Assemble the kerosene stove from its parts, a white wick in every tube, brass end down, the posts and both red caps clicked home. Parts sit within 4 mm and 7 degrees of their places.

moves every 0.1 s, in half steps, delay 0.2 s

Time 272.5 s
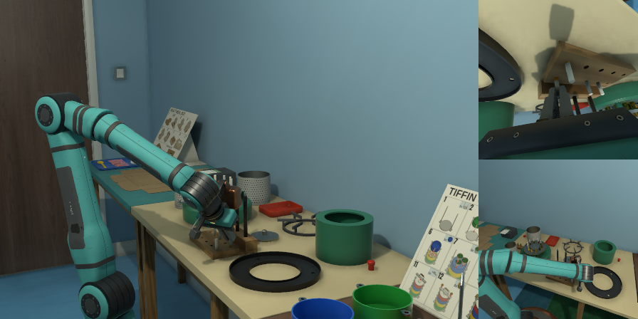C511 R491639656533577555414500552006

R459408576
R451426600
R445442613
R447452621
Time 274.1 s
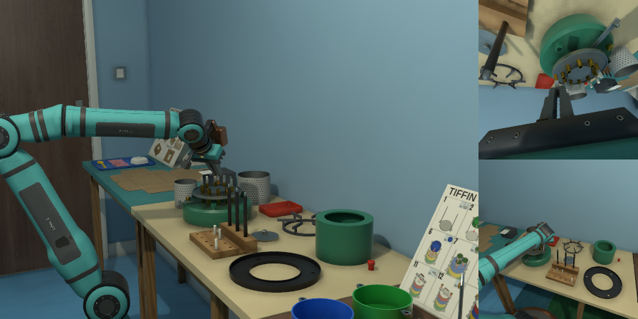C511 R482605724533577554415500552006

R519540547
R510538524
R502524508
hold
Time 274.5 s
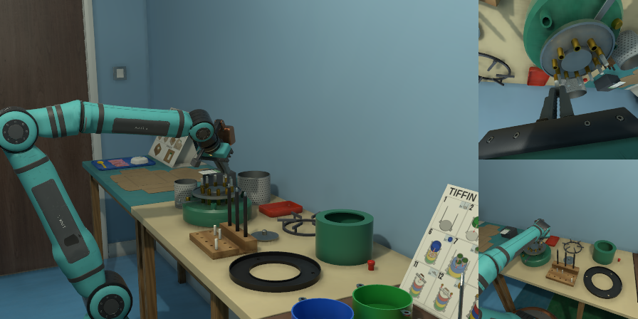C511 R487608736533577555414500552006

hold
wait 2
R500502500
R499508498
R499512498
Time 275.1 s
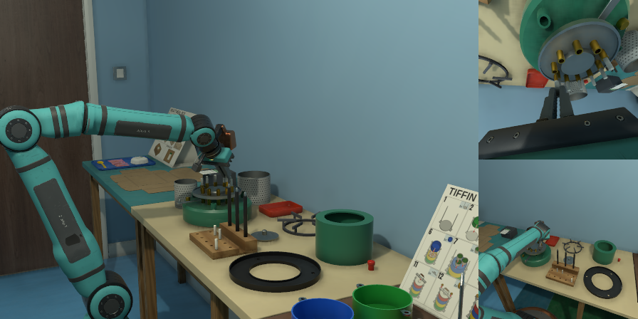C511 R488611737533577555414500552006

R499512498
R499512498
R499512498
R497514499
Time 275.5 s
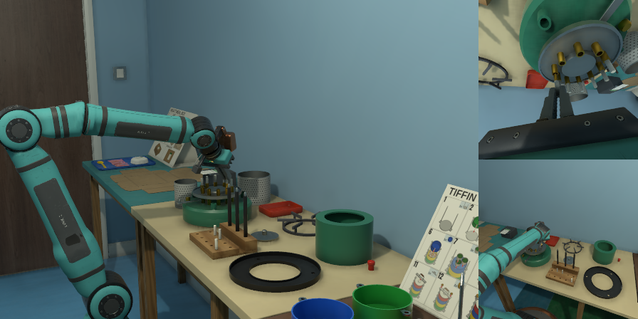C511 R488613737533577555414500552006

R497512499
R499512498
R499512498
R499512498
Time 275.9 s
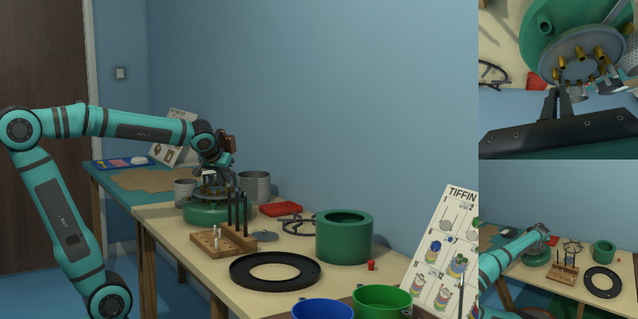C511 R488616737533577555414500552006

R499512498
R499508498
hold
hold
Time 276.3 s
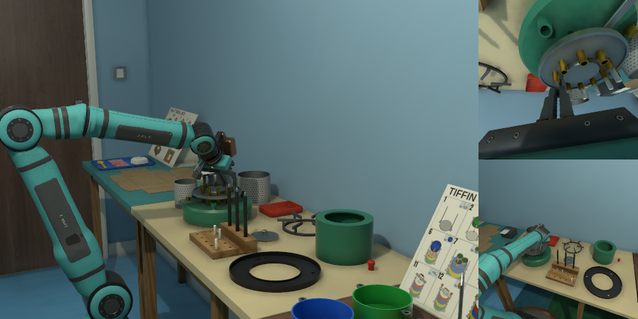C511 R488618737533577555414500552006

hold
R497500499500500500515
hold
hold
hold
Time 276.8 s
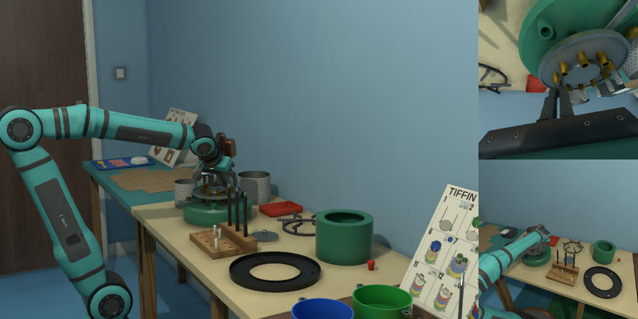C511 R488619737533577555414500552009

R499490498
R499476498
R500452496
R499422487
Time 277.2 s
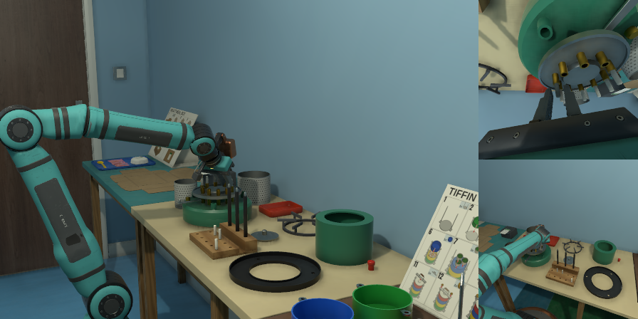C511 R488618737533577555414500552021

R497406467500498500500
R494406436500496500500
R491426407500494500500
R490450388500492500500
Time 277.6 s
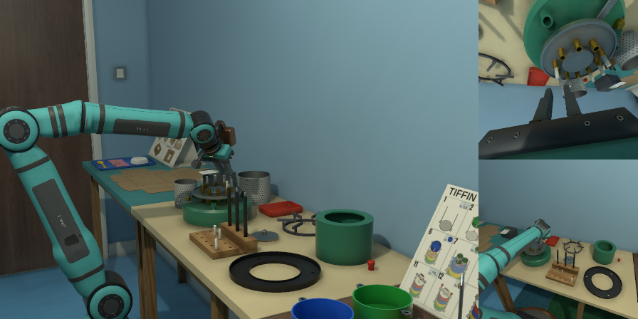C511 R487606734533577555414500551021

R490474379500492500500
R491492377500492500500
R491504375500492500500
R490512374500492500500
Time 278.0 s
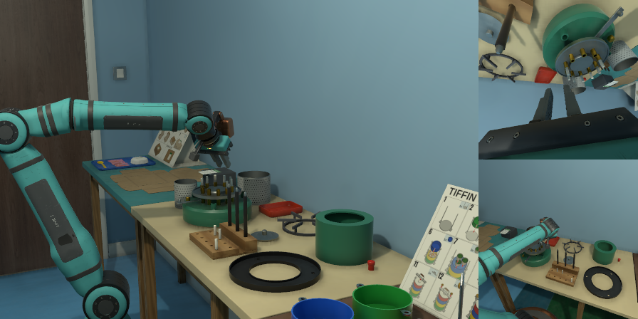C511 R486598716530576557412500547021

R489518373498492501500
R490524373498492501500
R489528372498492501500
R490536370498492501500
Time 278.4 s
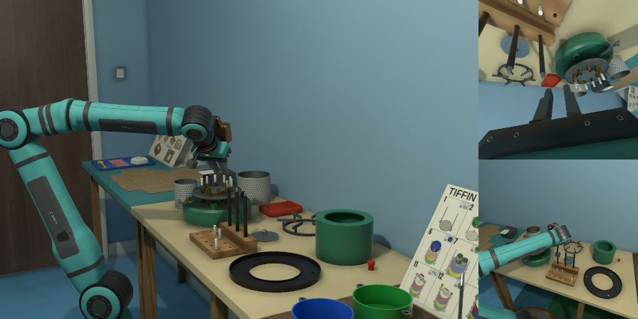C511 R484600692528576559409500542021

R489544369498492501500
R489556371498492501500
R490566378498492501500
R492582391498492501500
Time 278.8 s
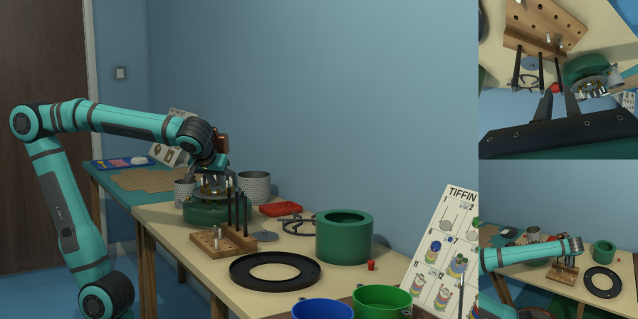C511 R482606674525576560408500539021

R492594409
R493596432499496503500
R495590457499496503500
R497572475
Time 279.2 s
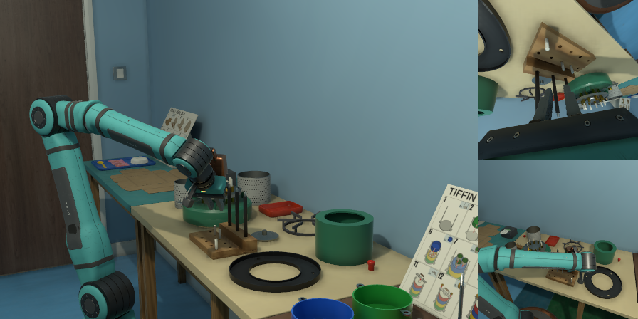C511 R481619656523576561406500535021

R498554488
R498530494
hold
R497504499
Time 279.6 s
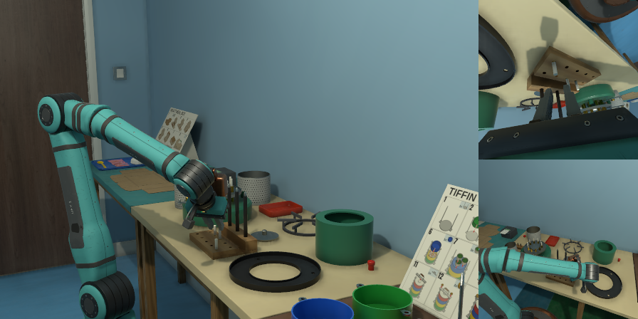C511 R481631652521576561406500533021

hold
hold
hold
R497510499
R497522499
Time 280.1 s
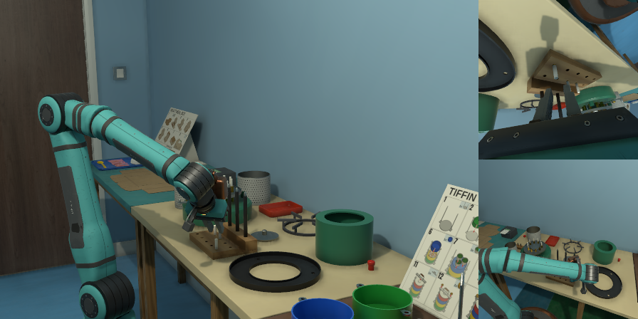C511 R481632652521577561406500534021

R497538499
R499544498
R498540501
R498530501
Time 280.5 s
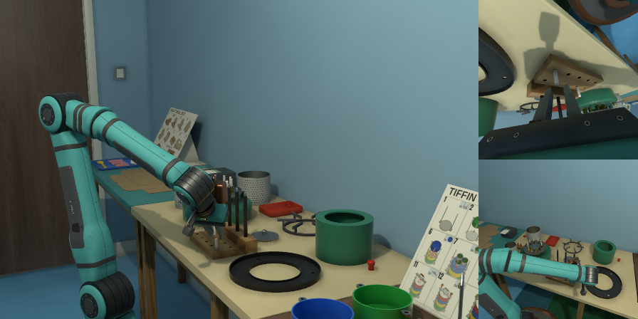C511 R481636652521577561406500534021

hold
R497506499
hold
R497500499499500498478
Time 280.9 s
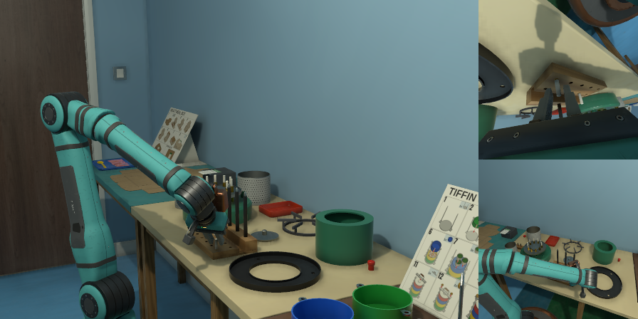C511 R481642652521577561406500534021

hold
hold
hold
R497496499
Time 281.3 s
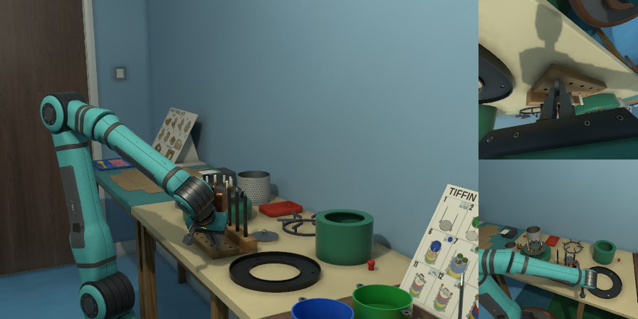C511 R481642652522577560406500534007

R497484499
R498466501
R498440507
R496418518
R491410546502500499500
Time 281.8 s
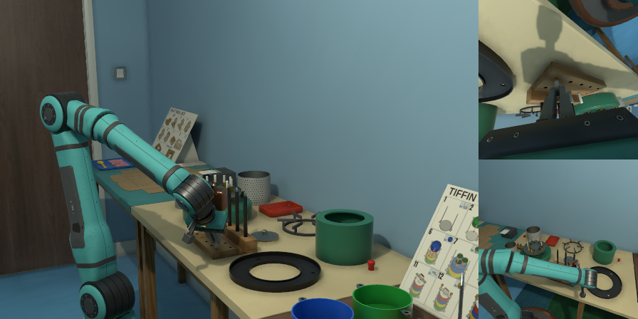C511 R481640652522577560406500534007

R486412575
R480426600
R479438614
R477450621
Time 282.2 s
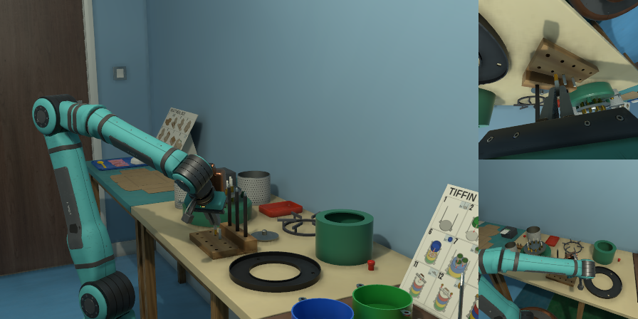C511 R480625660522577560406500534007

R478456624502500499500
R477462627
R477464625
R478466623
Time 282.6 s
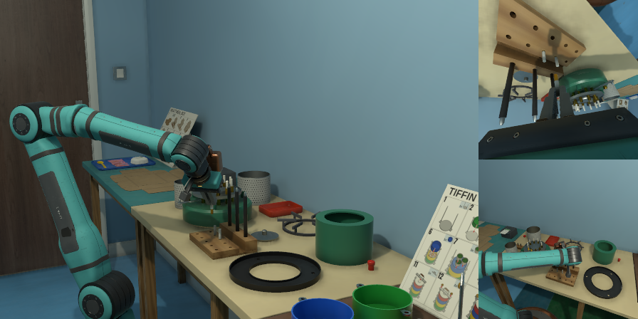C511 R476616681521577560406500534007

R480466617
R481466615
R481468613
R480470611
